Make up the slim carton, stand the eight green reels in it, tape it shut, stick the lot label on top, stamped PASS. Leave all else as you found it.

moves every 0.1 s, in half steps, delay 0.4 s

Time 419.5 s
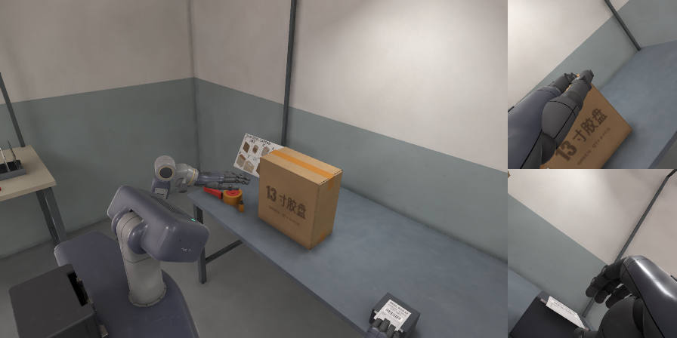C527 R605716407557550565533413538039t515520624i521574625m504574625r487574622l473577609e567669299 L481647485540591513413542473029t555396574i527357597m504347602r482355597l460377585e412684470

hold
hold
Re494514494
Re481536478
Re469556469
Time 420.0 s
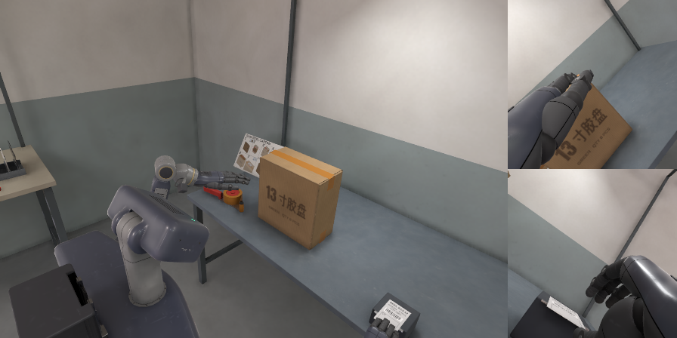C527 R605715407557550565533414538039t515520624i521574625m504574625r487574622l473577609e567669299 L481647485540591513413542473029t555396574i527357597m504347602r482355597l460377585e412684470

R499498498e463562470
Re460562477
Re460558481
hold
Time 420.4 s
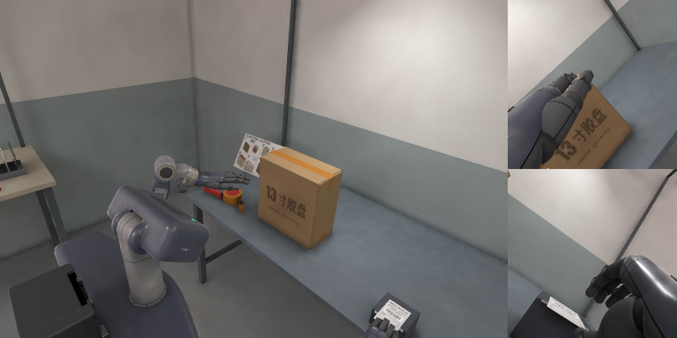C527 R605715407557550565533414538039t515520624i521574625m504574625r487574622l473577609e563676295 L481647485540591513413542473029t555396574i527357597m504347602r482355597l460377585e412684470

Re490514499
hold
hold
hold
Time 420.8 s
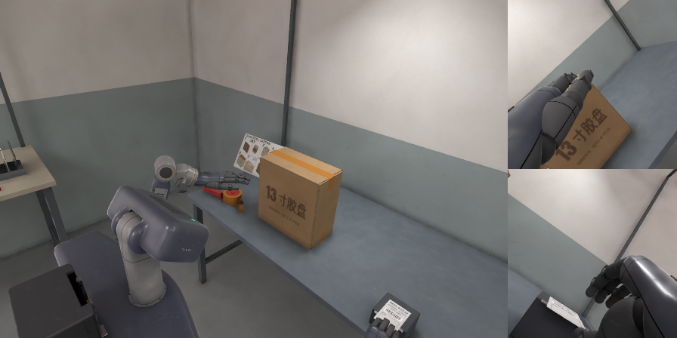C527 R605716407557550565533414538039t515520624i521574625m504574625r487574622l473577609e556687291 L481647485540591513413542473029t555396574i527357597m504347602r482355597l460377585e412684470

R504504503t500503500i500499500r500498500l500497500
R510510510t500508499i500497500m500499500
R519518522t500502500i500499500m499500500
R527524528502498499500t500506499i500497500m500498500
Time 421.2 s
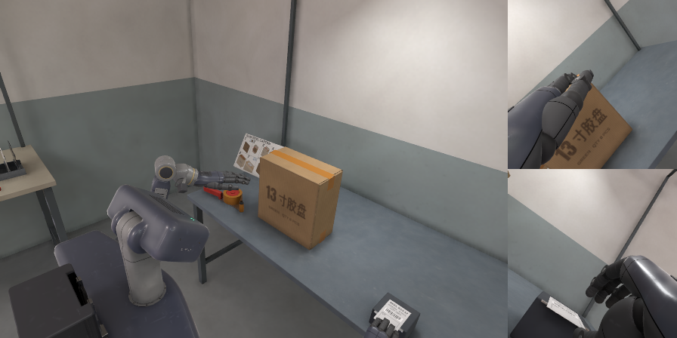C527 R605715407557550565533414538039t515520624i521574625m504574625r487574622l473577609e555688291 L481647485540591513413542473029t555396574i527357597m504347602r482355597l460377585e412684470

R531524531t500497500i501500500
R530520529
R524512528i500501500
R520504523t500503500i500496500m500497500r500496500l500496500
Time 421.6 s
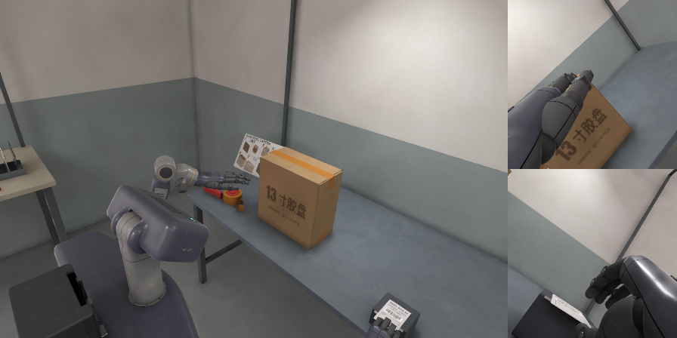C527 R609719412556550566532413538033t515524624i521572625m504573625r487572621l473574609e557689297 L481647485540591513413542473029t555396574i527357597m504347602r482355597l460377585e412684470

R514500517m500496500r500495500l500495500
R511498512i500496500m500496500r500495500l500495500
R507498505t500503500i500496500m500496500r500495500l500495500
R501498502t500503500i500496500m500496500r500495500l500495500
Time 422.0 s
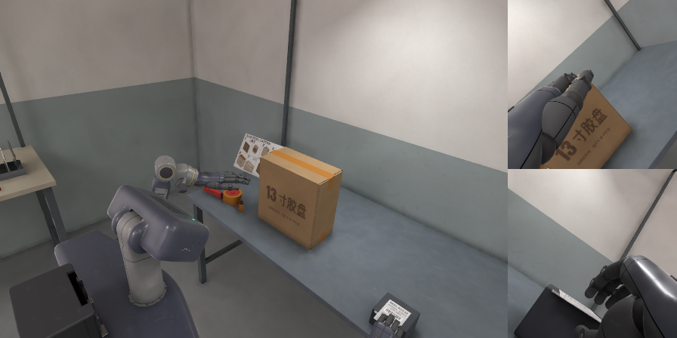C527 R615723418556550566532413538034t515523624i521571625m504571625r487572622l473573609e560690305 L481647485540591513413542473029t555396574i527357597m504347602r482355597l460377585e411684470

Ri500496500m500496500r500495500l500495500
Rt500503500i500496500m500496500r500495500l500495500
Rt500503500i500496500m500496500r500495500l499495500
Rt500503500i500495500m500496500r500495500l500495500
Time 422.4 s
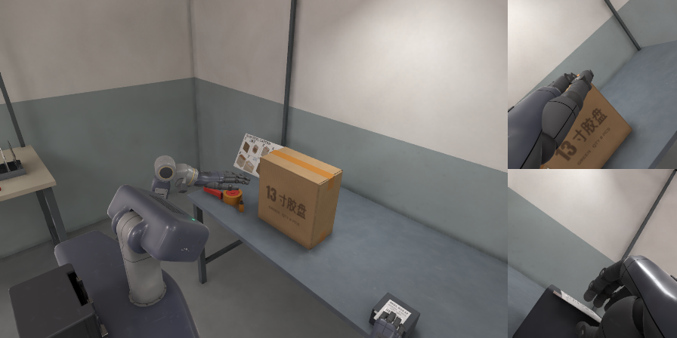C527 R617723420556550566532413538023t515527624i521565625m504566625r487565622l473567609e561689307 L481647485540591513413542473029t555396574i527357597m504347602r482355597l460377585e411684470

Rt500504500i500495500m500496500r500495500l500495500
Rt500504500i500495500m500496500r500495500l500495500
Rt500504500i500495500m500496500r500495500l500495500
Rt500504500i500495500m500496500r500495500l500496500
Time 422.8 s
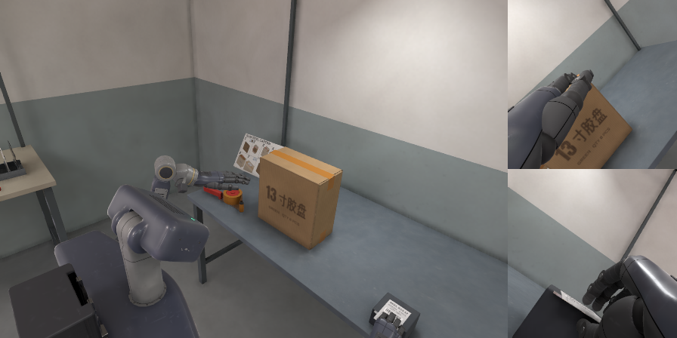C527 R617723420556550566532413538015t515531624i521560625m504561625r487559622l472560609e561690307 L481647485540591513413542473029t555396574i527357597m504347602r482355597l460377585e411684470

Rt500504500i500495500m500496500
Rt500504500i500496500m500495500
Rt500501500i500498499m499500500r500498500l500498500
Rt500506498i499496498m500500499r500497500l500497500
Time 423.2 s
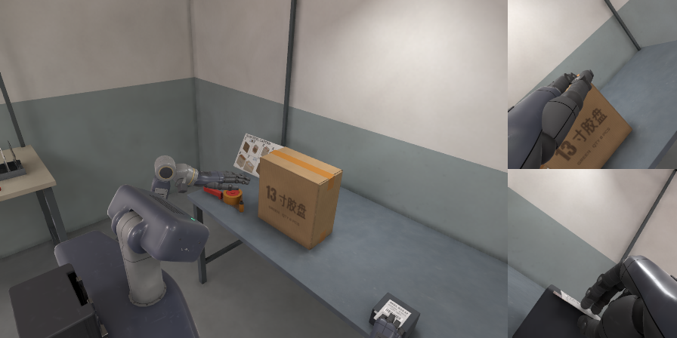C527 R617723420556550566532413538005t515535624i521554626m504556625r487553622l473554609e561690307 L481647485540591513413542473029t555396574i527357597m504347602r482355597l460377585e411684470

Rt501511496i499494497m500499499
Rt501514495i499492497m500497499r501497499
Rt501512496i499492497r501496498
Ri499491496r501495498l500499500
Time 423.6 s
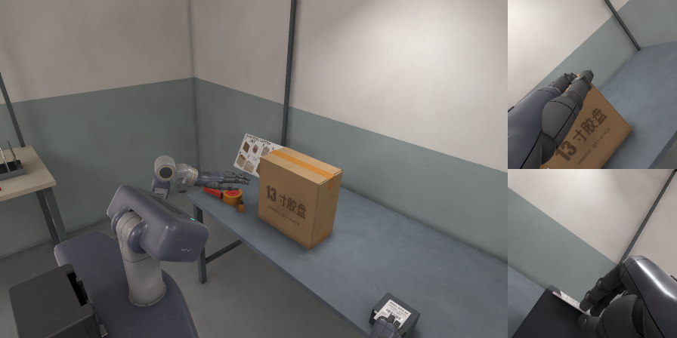C527 R616722420556549566532413538002t515536625i521553626m504554625r487551622l473553609e561689307 L481647485540591513413542473029t555396574i527357597m504347602r482355597l460377585e411684470

hold
R499500498i500491497m501497499
R498496496
R498490496
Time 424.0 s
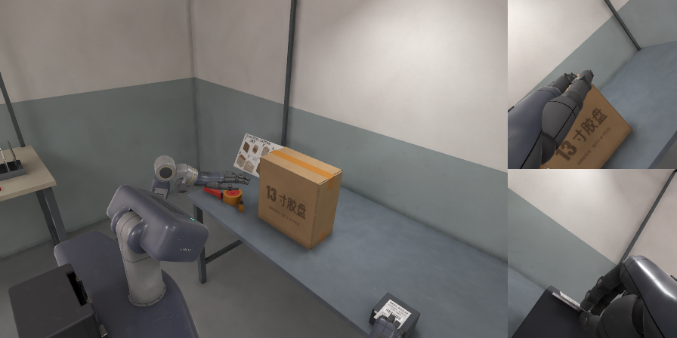C527 R616722420556549566532413538000t515539623i520552625m504553625r487550622l473550609e561689307 L481647485540591513413542473029t555396574i527357597m504347602r482355597l460377585e412684470

R495484496
R494478494
R492474490
R491470489
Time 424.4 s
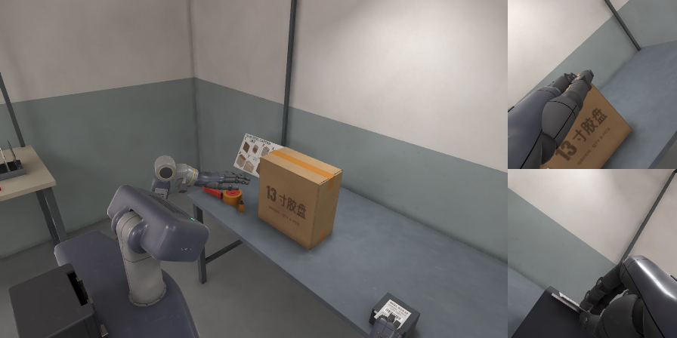C527 R617721420556549566532413538000t516539624i521552626m505552625r487550622l473550609e561689307 L481647485540591513413542473029t555396574i527357597m504347602r482355597l460377585e411684470

R491468489t501510497i499492497m500497498l500499500e504484482
R488466486
R487462484
R486456483
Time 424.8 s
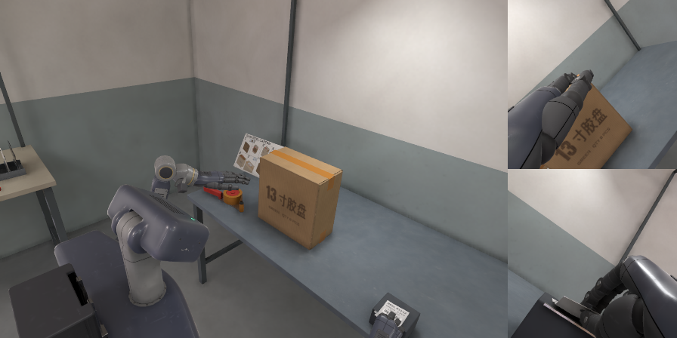C527 R616717419556550566532413538000t515540623i521551625m505552625r488546621l473550609e561688304 L481647485540591513413542473029t555396574i527357597m504347602r482355597l460377585e411684470

R483452482
R485452481
R486454483
R488466486
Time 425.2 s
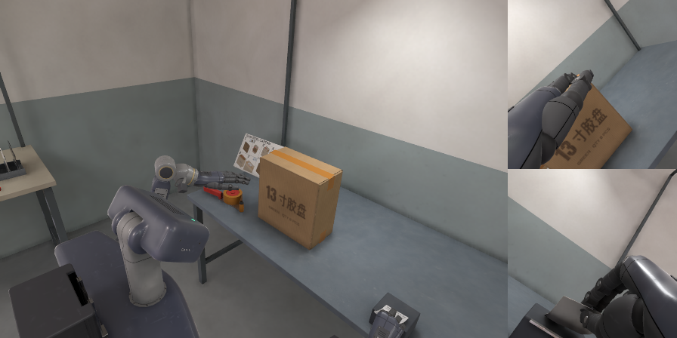C527 R613708415556550566532413538000t515541623i522551626m505553625r488546621l473549609e561685298 L481647485540591513413542473029t555396574i527357597m504347602r482355597l460377585e412684470

R492478490
R495488496
Re505490502
hold
